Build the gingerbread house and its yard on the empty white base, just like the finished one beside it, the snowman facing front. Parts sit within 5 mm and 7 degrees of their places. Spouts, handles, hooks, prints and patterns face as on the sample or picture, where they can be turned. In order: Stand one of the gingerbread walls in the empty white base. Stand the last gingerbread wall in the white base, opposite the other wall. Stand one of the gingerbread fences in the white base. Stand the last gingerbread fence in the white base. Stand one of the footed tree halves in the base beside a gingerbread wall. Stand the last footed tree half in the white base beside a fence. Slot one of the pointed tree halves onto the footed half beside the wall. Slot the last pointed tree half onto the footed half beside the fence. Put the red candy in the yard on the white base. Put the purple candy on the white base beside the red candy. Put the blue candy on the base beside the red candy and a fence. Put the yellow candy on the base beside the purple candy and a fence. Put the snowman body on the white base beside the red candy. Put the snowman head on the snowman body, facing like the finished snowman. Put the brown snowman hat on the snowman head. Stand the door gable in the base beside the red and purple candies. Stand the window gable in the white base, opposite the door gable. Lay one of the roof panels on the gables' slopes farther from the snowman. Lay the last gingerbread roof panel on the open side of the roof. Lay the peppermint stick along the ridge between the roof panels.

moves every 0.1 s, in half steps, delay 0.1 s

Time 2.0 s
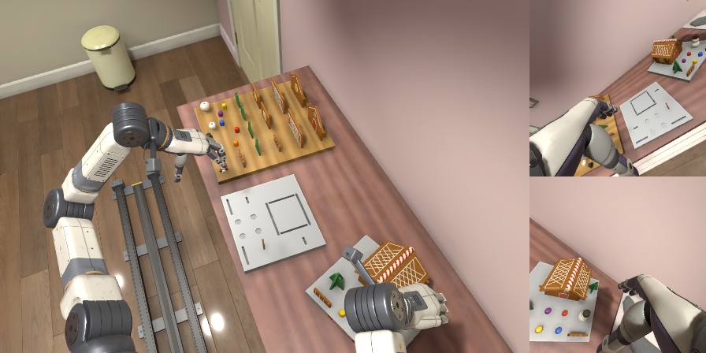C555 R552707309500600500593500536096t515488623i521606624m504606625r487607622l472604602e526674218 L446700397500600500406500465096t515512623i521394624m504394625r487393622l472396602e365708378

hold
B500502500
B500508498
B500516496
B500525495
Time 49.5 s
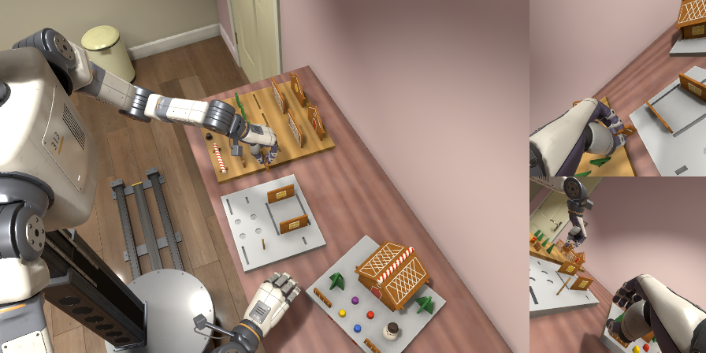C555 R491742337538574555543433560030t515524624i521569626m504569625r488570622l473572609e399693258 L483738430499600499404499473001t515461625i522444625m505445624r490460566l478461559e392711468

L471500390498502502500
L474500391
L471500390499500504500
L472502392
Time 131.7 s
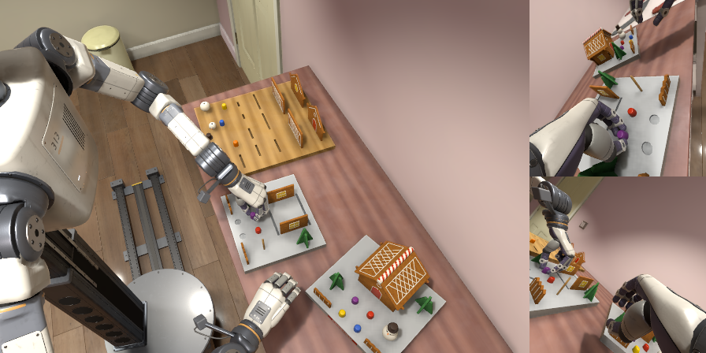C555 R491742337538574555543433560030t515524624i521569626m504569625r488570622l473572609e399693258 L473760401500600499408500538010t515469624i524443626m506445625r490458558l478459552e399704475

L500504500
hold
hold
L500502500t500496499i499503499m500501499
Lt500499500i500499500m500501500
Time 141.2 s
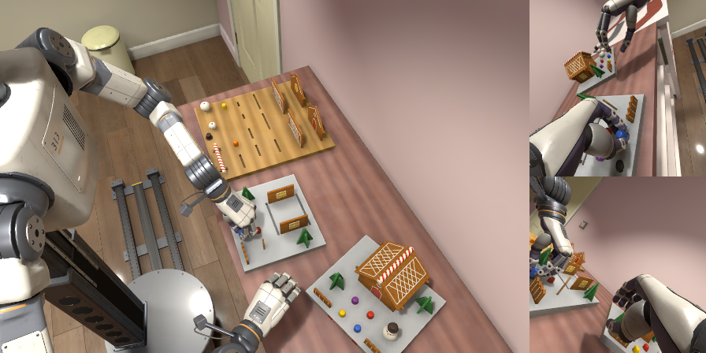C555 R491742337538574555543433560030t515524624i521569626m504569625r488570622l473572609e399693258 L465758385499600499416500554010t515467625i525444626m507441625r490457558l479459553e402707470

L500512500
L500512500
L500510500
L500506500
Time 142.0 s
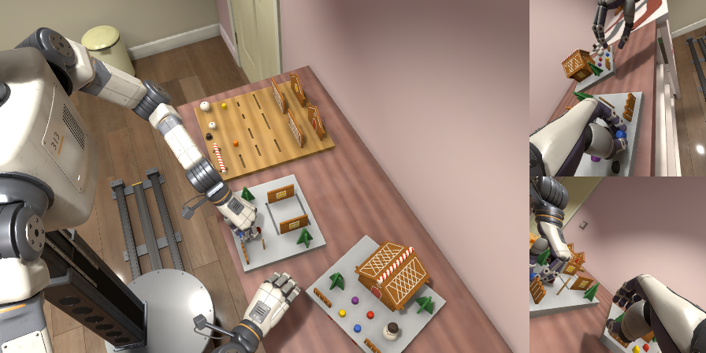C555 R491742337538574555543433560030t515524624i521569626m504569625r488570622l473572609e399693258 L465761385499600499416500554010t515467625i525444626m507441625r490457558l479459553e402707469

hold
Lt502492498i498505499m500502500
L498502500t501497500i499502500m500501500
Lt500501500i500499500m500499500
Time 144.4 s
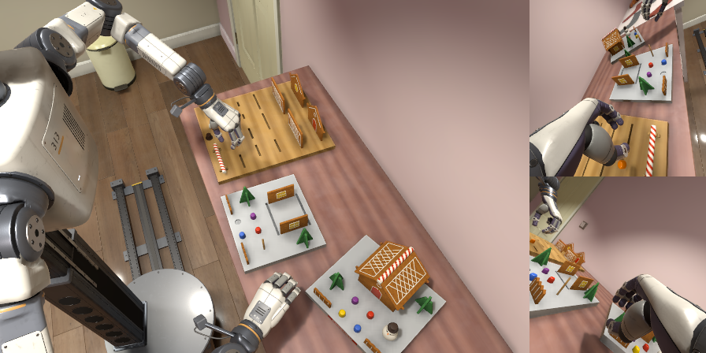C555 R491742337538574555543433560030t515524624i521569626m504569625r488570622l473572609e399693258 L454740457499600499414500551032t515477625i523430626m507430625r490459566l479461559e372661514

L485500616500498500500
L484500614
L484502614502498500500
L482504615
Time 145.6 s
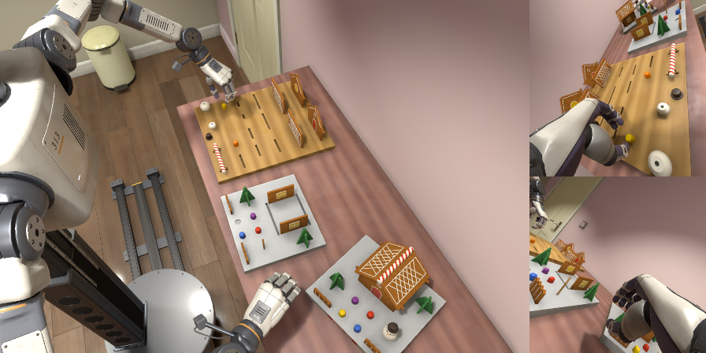C555 R491742337538574555543433560030t515524624i521569626m504569625r488570622l473572609e399693258 L446752516500600500413500549032t515477625i523430626m507430625r490459566l479461559e365653516

hold
L500502498
hold
hold
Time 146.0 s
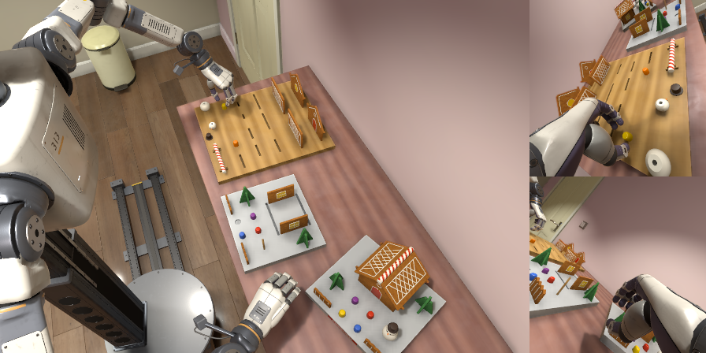C555 R491742337538574555543433560030t515524624i521569626m504569625r488570622l473572609e399693258 L446755516500600500413500549032t515477625i523430626m507430625r490459566l479461559e366655516

L500500500
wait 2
L500512500t500494500i500505500m499505500
L500524500e512512497
L502530498i500506500m500505500
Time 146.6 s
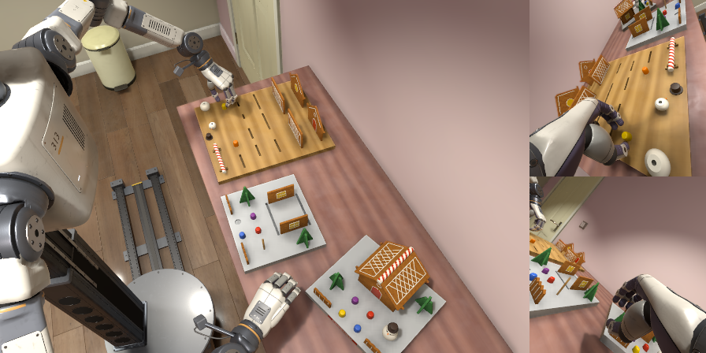C555 R491742337538574555543433560030t515524624i521569626m504569625r488570622l473572609e399693258 L446757516500600500413500549027t515474625i523432626m506432626r490459566l479461559e366655515

L502522500t500495500i500506500m500505500
L500514498t500496500i500506500m500505500
Lt500496500i500506500m500505500
Lt500495500i500506500m500506500
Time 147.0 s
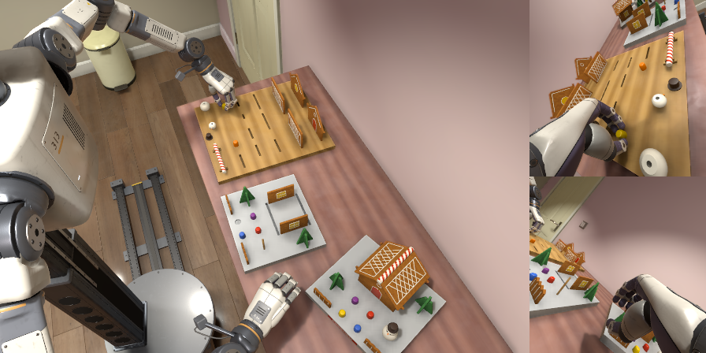C555 R491742337538574555543433560030t515524624i521569626m504569625r488570622l473572609e399693258 L446761516500600500413500549014t515468625i523440626m506439626r490459566l479461559e368658515

Lt500499500i500506500m500506500
Lt500497499i500502499m500501499
Lt501492497i499503498m500502498r500500498l500500499
Lt501489497r500500497l500500497
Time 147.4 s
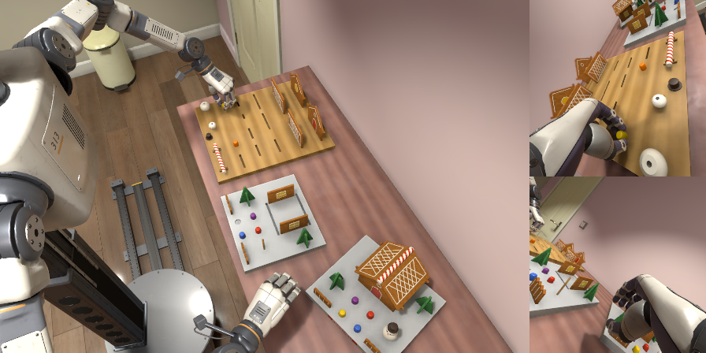C555 R491742337538574555543433560030t515524624i521569626m504569625r488570622l473572609e399693258 L446760516500600500413500549012t515469625i524443626m506442626r490459566l479461559e368658515

L500492500i499504499m500504499
L500476500r500500497l501500497
L500464502t501492498i499506498m500505498r499500497
L500462500l500499498
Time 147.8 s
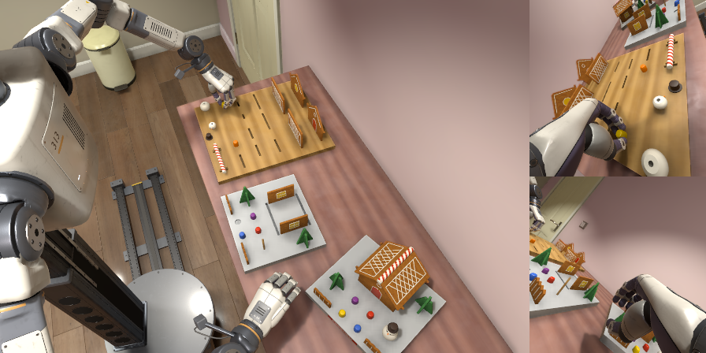C555 R491742337538574555543433560030t515524624i521569626m504569625r488570622l473572609e399693258 L446758516500600500413500549010t515467624i524442626m506441626r491459562l479461556e367657515

L500470500i499505498r500500497l500500498
L500482500
Lm499504498r500499497l500499498
hold
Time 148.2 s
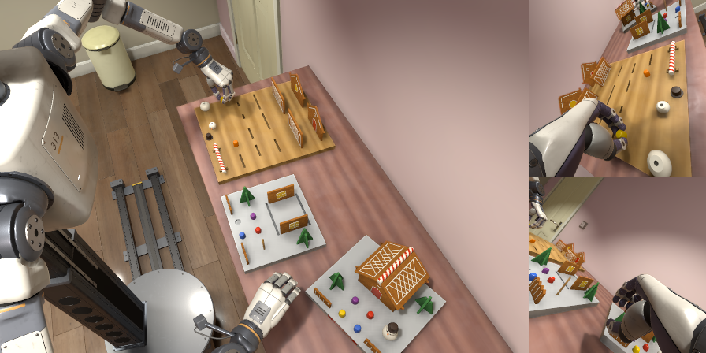C555 R491742337538574555543433560030t515524624i521569626m504569625r488570622l473572609e399693258 L446752516500600500413500549010t515467625i524443625m507441625r490459559l479460554e366652516

hold
L502480489
L503460477
L506450452500498500500
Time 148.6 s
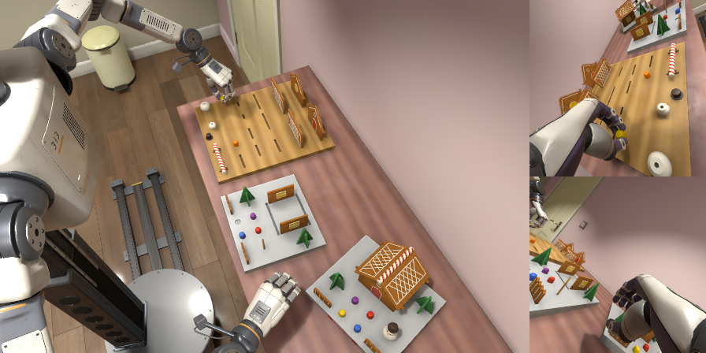C555 R491742337538574555543433560030t515524624i521569626m504569625r488570622l473572609e399693258 L446750515500600500413500549010t515467625i524443625m506442625r490459558l478459552e365651516

L510456424
L512468399500498500500
L514480388500498500500
L513490384498496500500
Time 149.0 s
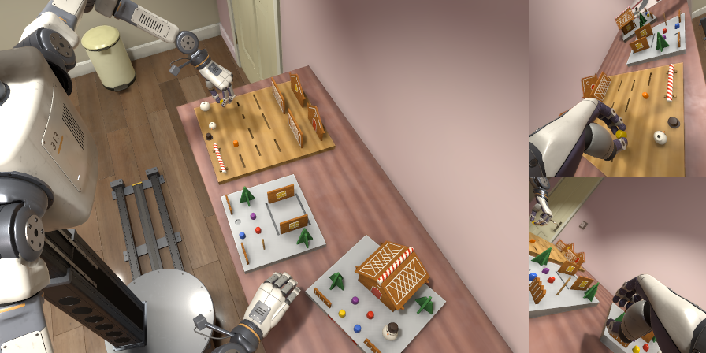C555 R491742337538574555543433560030t515524624i521569626m504569625r488570622l473572609e399693258 L448742499500600501412500548010t515467625i524443625m506442625r490459558l478459552e363645517

L515496382498496500500
L515498382500496500500
L514500380500496500500
L516500386500494500500
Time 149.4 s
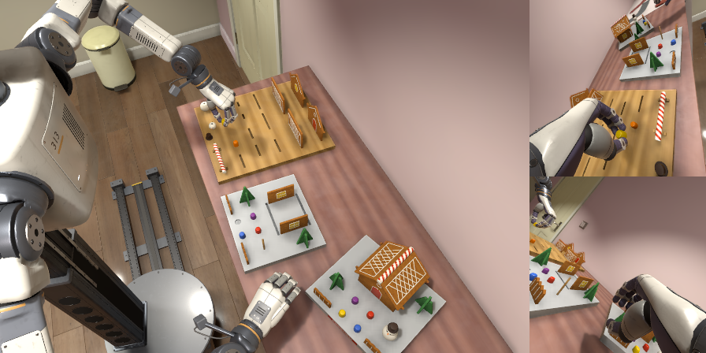C555 R491742337538574555543433560030t515524624i521569626m504569625r488570622l473572609e399693258 L451741475500600500411500546010t515467625i524443625m506442625r490459558l478459552e366649516

L515500382
L515500384500496498500
L515500384500496498500
L515500382500494500500e550584464
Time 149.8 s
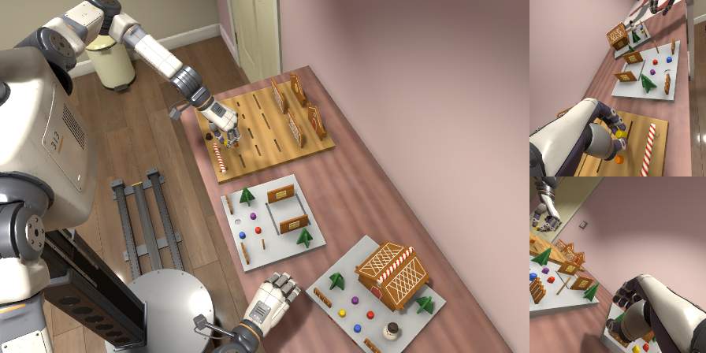C555 R491742337538574555543433560030t515524624i521569626m504569625r488570622l473572609e399693258 L454741452500600500410500544010t515467625i524443625m506442625r490459558l478459552e372662514

L515498384
L515500384500496500500
L513502384500496500500
L513506382500496500500
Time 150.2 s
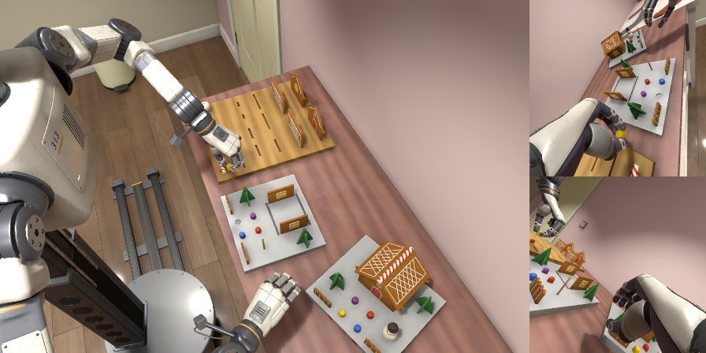C555 R491742337538574555543433560030t515524624i521569626m504569625r488570622l473572609e399693258 L457741429500600500409500540010t515467625i524443625m506442625r490459558l478459552e382680505

L513510384500496500500
L514524386
L514536395500498500500e544564412
L509554420e526548431
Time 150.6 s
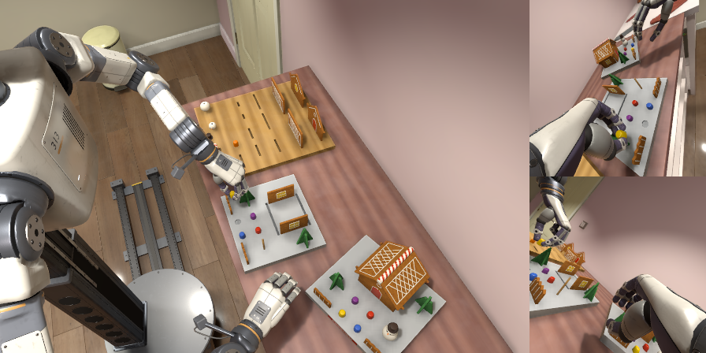C555 R491742337538574555543433560030t515524624i521569626m504569625r488570622l473572609e399693258 L460745406499600500408499538010t515467625i524443625m506442625r490459558l478459552e393696489

L505562450e508534451
L501558477e494522473
L501542494e493512487
L500522502
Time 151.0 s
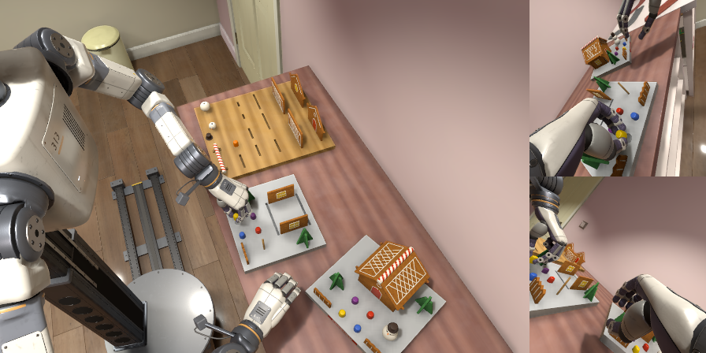C555 R491742337538574555543433560030t515524624i521569626m504569625r488570622l473572609e399693258 L461756396499600500408499538010t515467625i524443625m506442625r490459558l478459552e396704478

L500508502
L500502500
hold
hold
hold
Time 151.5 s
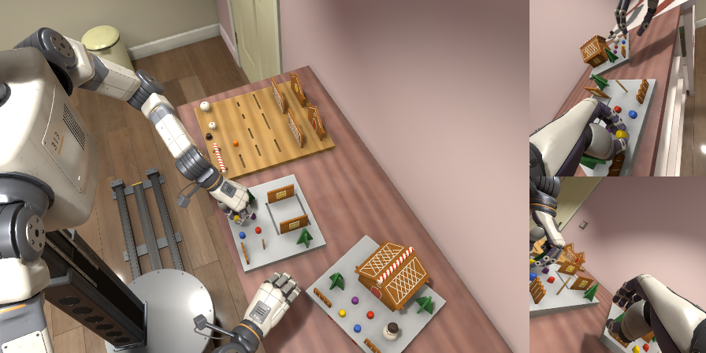C555 R491742337538574555543433560030t515524624i521569626m504569625r488570622l473572609e399693258 L461758396499600500408500538010t515467625i524443625m506442625r490459558l478459552e395705477

L500506500
L500512502498500502500t500492498m501503499r500499499
L498514500
L500512500
L500512500
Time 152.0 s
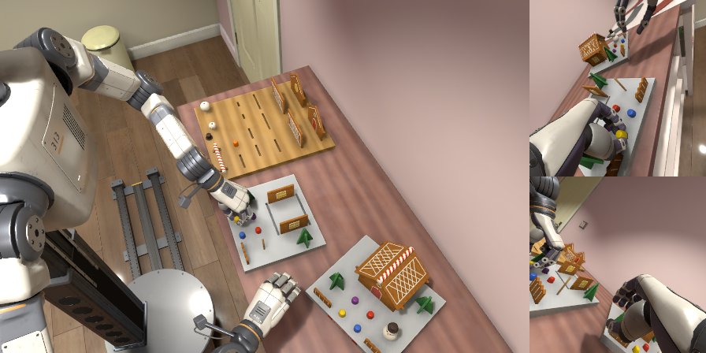C555 R491742337538574555543433560030t515524624i521569626m504569625r488570622l473572609e399693258 L461759397498600499408499538010t515467625i524443625m507441625r490458557l478459552e395705477

L500510500
L500506500
L500504500
hold
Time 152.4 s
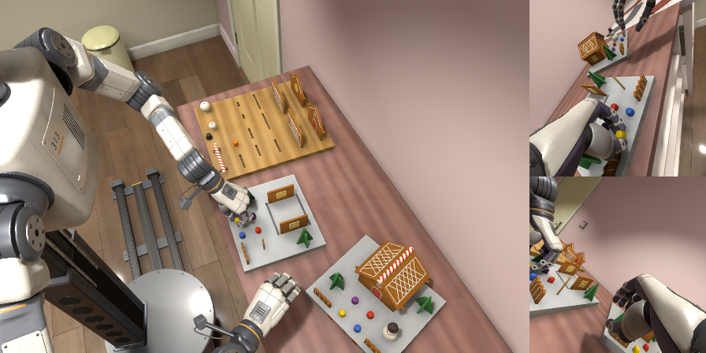C555 R491742337538574555543433560030t515524624i521569626m504569625r488570622l473572609e399693258 L461761397499600499408499538010t514467625i524443625m507441625r490458557l478459552e395705477

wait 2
Lt501496499i500502500m500502500
L500502500t500499500i500499500m500500501
L500500500t500502500i500498500m500498500
L500496500t500504500i500495500m500495500
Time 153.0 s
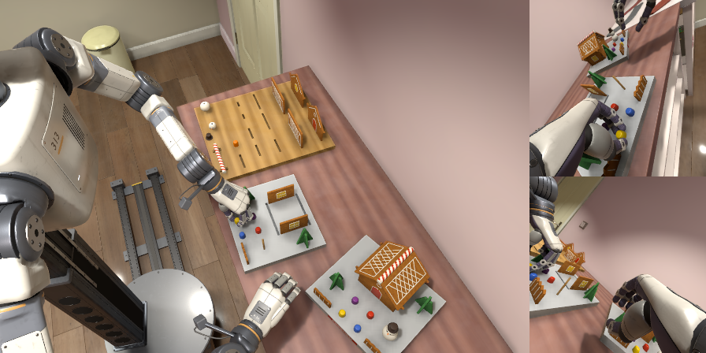C555 R491742337538574555543433560030t515524624i521569626m504569625r488570622l473572609e399693258 L461761397499600499408499538011t515468625i524443626m507442626r490458557l478459552e395705477

L500484500t500510500i500488500m500488500r500500502l500500502
L500468502t500520499i500478499m500477499l500500503
L496446511i500480500m500481500r500502506l500501503
L493430524500498500500t500511500l500500503
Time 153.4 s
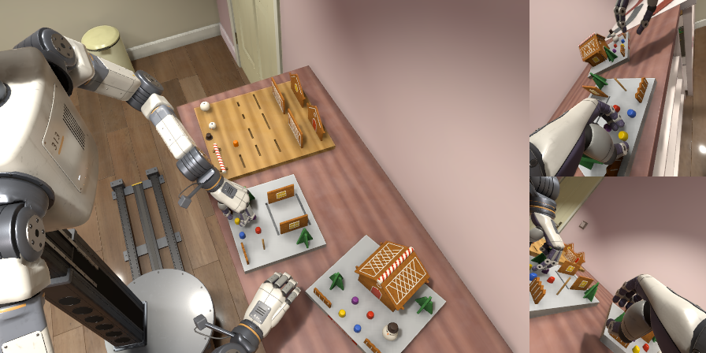C555 R491742337538574555543433560030t515524624i521569626m504569625r488570622l473572609e399693258 L461758397498600499408499538034t514478625i524430626m507429626r490458559l478459554e395705477

L487430552500494500500i500496500r500500503l500500502
L479440580500490500500r500500502l500500502e474452569
L473458602500486500500m499500500r500500502
L471474611500482500500
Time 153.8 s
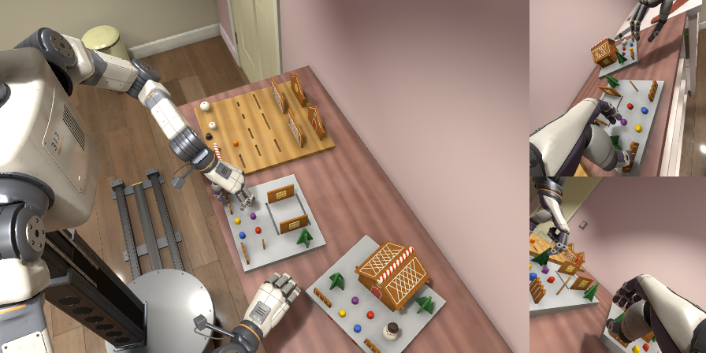C555 R491742337538574555543433560030t515524624i521569626m504569625r488570622l473572609e399693258 L459745406499600499406499535057t514489625i524418625m507417626r490459563l478460557e393699486

L470490613500478500500r500500502l501500501
L469496611502476500500
L469500611502476502500
L469500611500476500500l500501501
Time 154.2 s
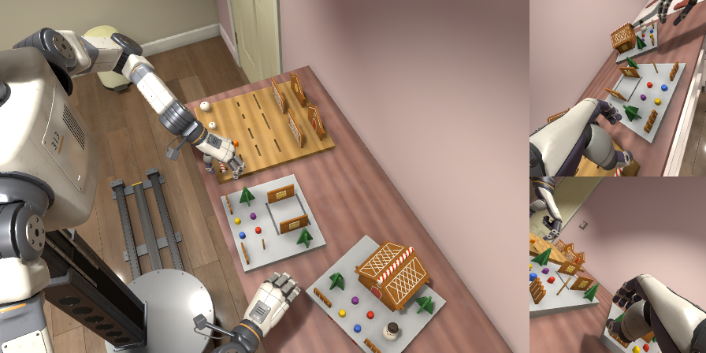C555 R491742337538574555543433560030t515524624i521569626m504569625r488570622l473572609e399693258 L452741428500600499402500521057t514489625i524418625m506417626r490459566l479460558e379686501

L470502613500476500500
L469500611500478500500
L471500611500478500500
L472500613502476500500
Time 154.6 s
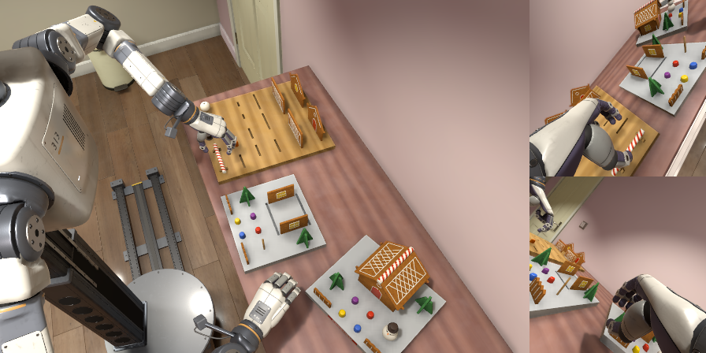C555 R491742337538574555543433560030t515524624i521569626m504569625r488570622l473572609e399693258 L446741451500600499400500505057t514489625i524418625m506417626r490459566l478461559e367669511

L470500613502476500500
L470500613502476500500
L470500613500476500500
L470502613500476500500
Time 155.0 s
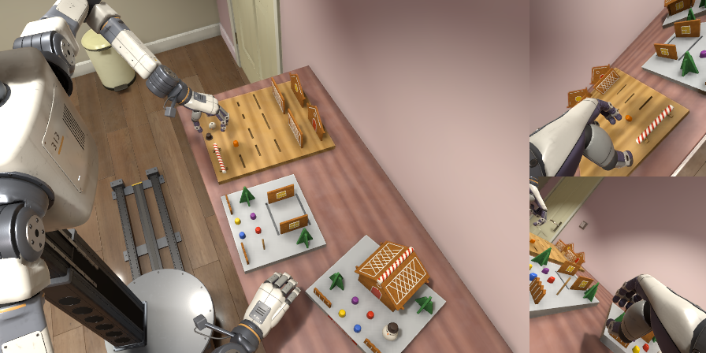C555 R491742337538574555543433560030t515524624i521569626m504569625r488570622l473572609e399693258 L440741473500600500401500488057t514489625i524418625m506417626r490459566l478461559e361649516

L470502615500476502500
L470506613500478502500
L471510611502480500500
L470518607502484500500
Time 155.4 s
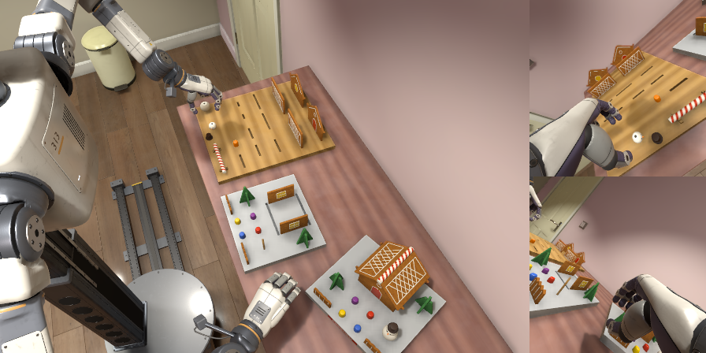C555 R491742337538574555543433560030t515524624i521569626m504569625r488570622l473572609e399693258 L434742496500600499404499472057t514489625i524418625m506417626r490459566l478461559e360633517

L476530587500490500500
L482542565500494500500
L491544535
L497536513
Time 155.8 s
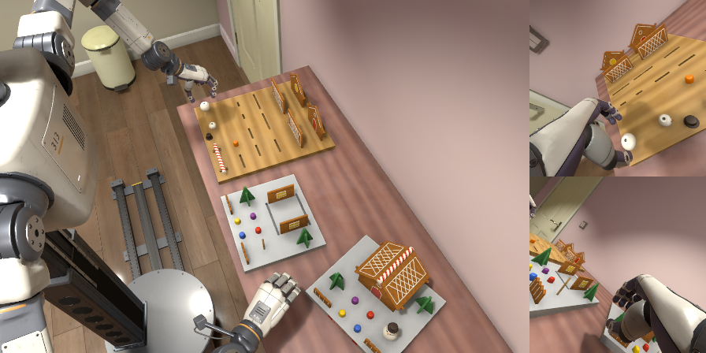C555 R491742337538574555543433560030t515524624i521569626m504569625r488570622l473572609e399693258 L429747514500600500406500465057t514489625i524418625m506417626r490459566l478461559e359632517

L500522500
hold
hold
L500500500
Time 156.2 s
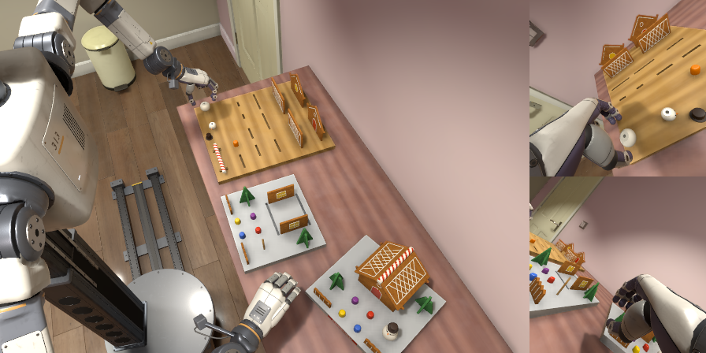C555 R491742337538574555543433560030t515524624i521569626m504569625r488570622l473572609e399693258 L428752516500600500407500464057t514489625i524418625m506417626r490459566l478461559e359637517

hold
hold
L500520500t501496500i500505500m500505500
L500536500
L500542500i500505500m500505500
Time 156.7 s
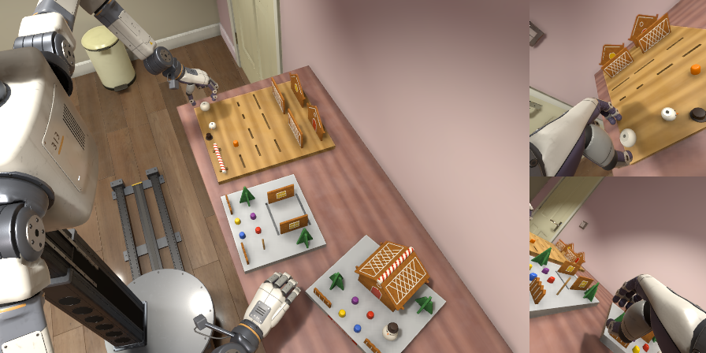C555 R491742337538574555543433560030t515524624i521569626m504569625r488570622l473572609e399693258 L429753516500600500407500464055t515489625i524419625m506418626r490459566l478461559e359638517

L500534502t500496500i500505500m500505500
L500522500t500496500i500505500m500506500
L500508500t500496500i500505500m500506500
Lt500495500i500505500m500506500
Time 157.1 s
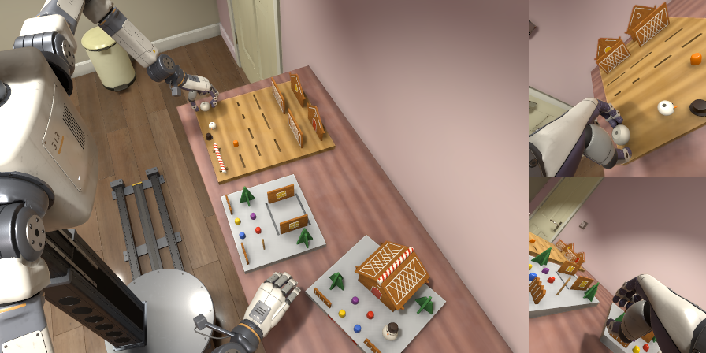C555 R491742337538574555543433560030t515524624i521569626m504569625r488570622l473572609e399693258 L428760516500600500407500464043t515484625i524426625m506425626r490459566l478461559e359645517

Lt500495500i500505500m500506500
Lt500495500i500505500m500506500
Lt500494500i500505500m500506500
Lt500499499i500505500m500501499
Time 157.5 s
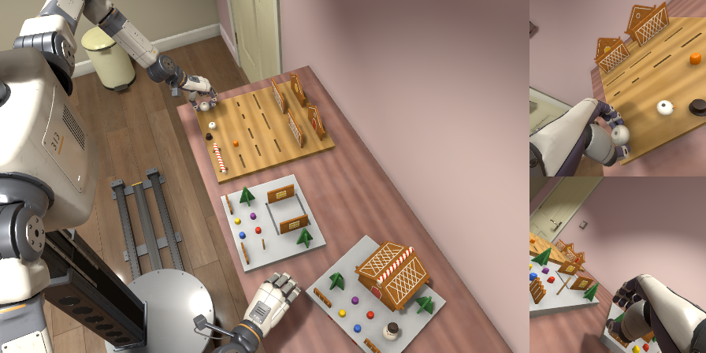C555 R491742337538574555543433560030t515524624i521569626m504569625r488570622l473572609e399693258 L428760516500600500407500464032t515479625i524432625m506432626r490459566l478461559e359645516

L500492500t500494499i500501500m500502499r500500499
L500476500t500490498i499502499m500504498r500500497l501500498
L500464500
L500460500i499504499m500505499r500500497l501500497
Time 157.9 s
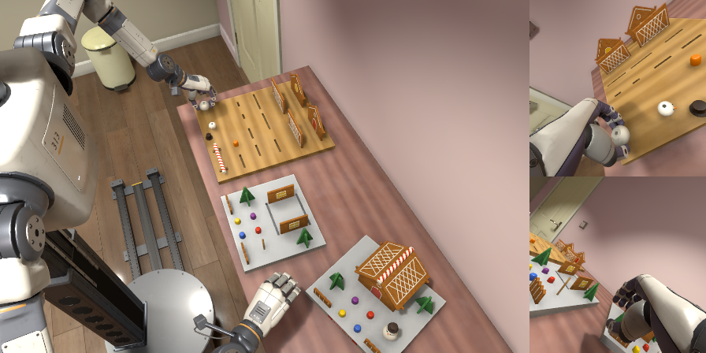C555 R491742337538574555543433560030t515524624i521569626m504569625r488570622l473572609e399693258 L428759516500600500407500464031t515478625i524433626m506433626r490459565l479461559e359643517

L500470500t501491498r500500497
L500482500l500500498
L500496500m500505498r500500497l500500498
hold
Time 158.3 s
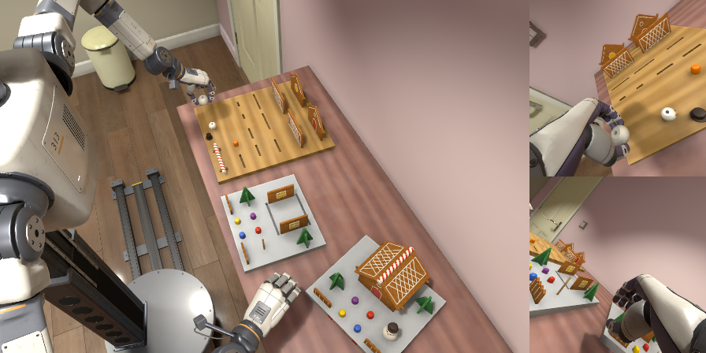C555 R491742337538574555543433560030t515524624i521569626m504569625r488570622l473572609e399693258 L429752516500600500407500464030t515477624i524433626m506433626r490460562l479461556e359637517

Lr500499497l500499498
L500500500
hold
L500496500r499499499l500499499
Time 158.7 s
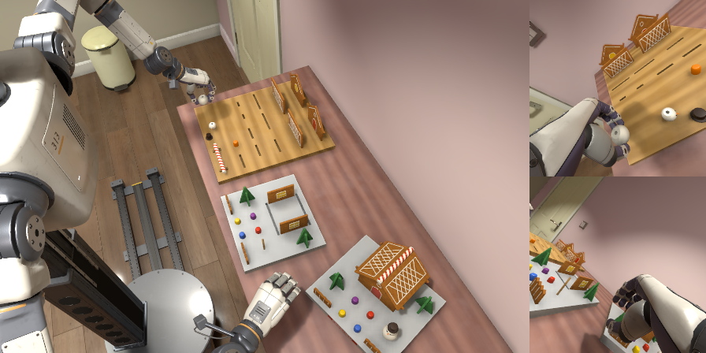C555 R491742337538574555543433560030t515524624i521569626m504569625r488570622l473572609e399693258 L429752516500600500407500464030t515478624i524433626m506433626r490459558l479460553e359637517

L501478496
L504458489
L512440471500502500500
L519432449
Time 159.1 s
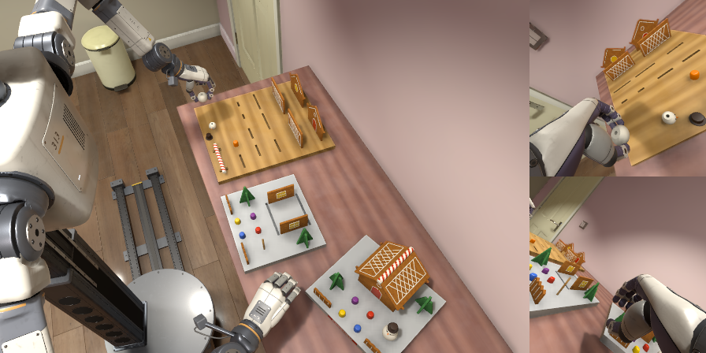C555 R491742337538574555543433560030t515524624i521569626m504569625r488570622l473572609e399693258 L429747515500600500407500464030t515478624i524433626m506433626r490458558l478459553e359633517

L528440422500506500500
L533458407500512500500
L537476398500516500500
L538488395498518500500
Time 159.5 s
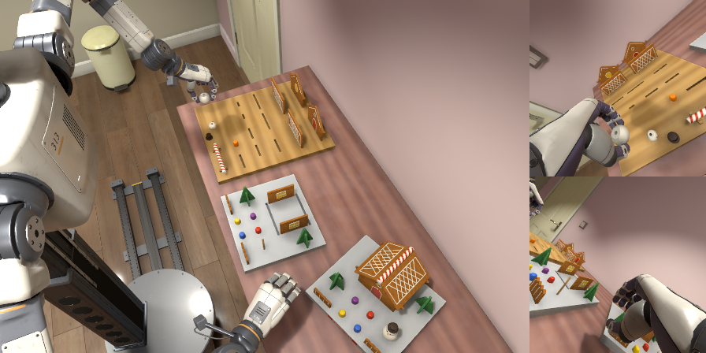C555 R491742337538574555543433560030t515524624i521569626m504569625r488570622l473572609e399693258 L435736499500600501405500470030t515478624i524433626m506433626r490458558l478459553e360627516

L538496393498518498500
L538498393500518498500
L538498393500518498500
L540498393500520498500e517614484
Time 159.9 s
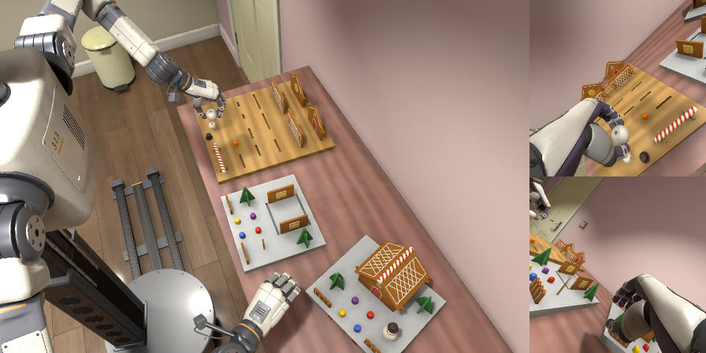C555 R491742337538574555543433560030t515524624i521569626m504569625r488570622l473572609e399693258 L443735478501600500402501482030t515478624i524433626m506433626r490458558l478459553e360642517

L540500393500520498500e530612477
L539500391500520498500
L538502393498518500500
L538500393498518500500
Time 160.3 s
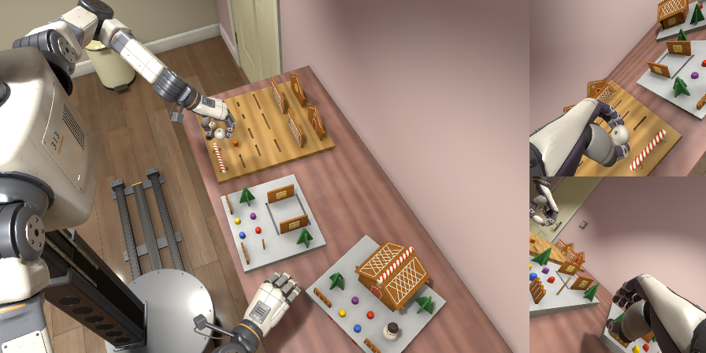C555 R491742337538574555543433560030t515524624i521569626m504569625r488570622l473572609e399693258 L451735456502600499400502495030t515478624i524433626m506433626r490458558l478459553e365665512

L540500393500518498500
L540500393500520498500
L538500393500520498500
L538500393500520500500e576562436
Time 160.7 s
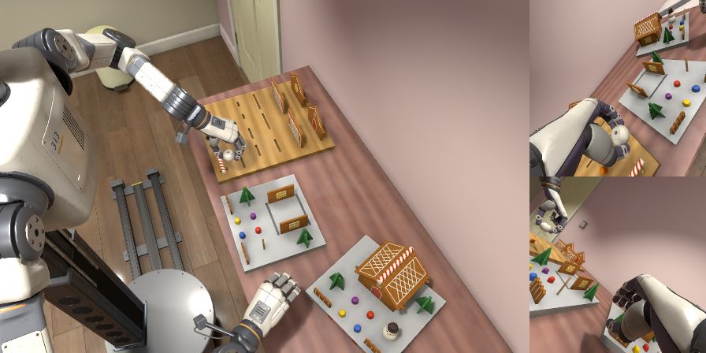C555 R491742337538574555543433560030t515524624i521569626m504569625r488570622l473572609e399693258 L459735434502600499400502509030t515478624i524433626m506433626r490458558l478459553e377685502

L537500391500518500500e577554432
L540500393500518498500e577546430
L539500391498518498500
L538500393498518498500
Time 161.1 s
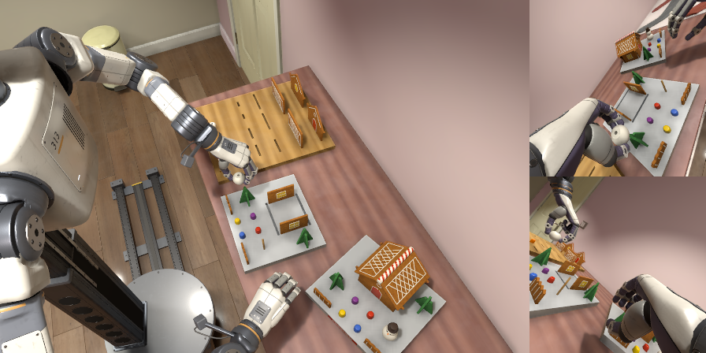C555 R491742337538574555543433560030t515524624i521569626m504569625r488570622l473572609e399693258 L467735413502600499402502521030t515478624i524433626m506433626r490458558l478459553e392697489

L537500391498520500500
L537502391500518500500
L538504393500514498500
L538506395500512498500
